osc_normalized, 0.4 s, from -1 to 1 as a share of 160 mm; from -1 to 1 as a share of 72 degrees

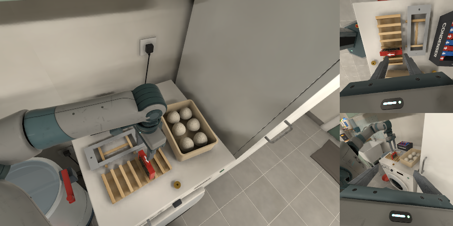R 362 -314 341, 23 87 -43, 85 -40 -34, 128. L 497 259 139, 1 1 -100, 83 56 1, 56. Base. Camera 241 261 701, 59 -14 -79, -4 -99 14

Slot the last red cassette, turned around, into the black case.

[0.001, -0.002, -0.001, 0.000, 0.000, 0.000, -1.00, -0.044, -0.022, -0.056, 0.000, -0.003, -0.018, 0.12, 0.000, 0.000, 0.000]
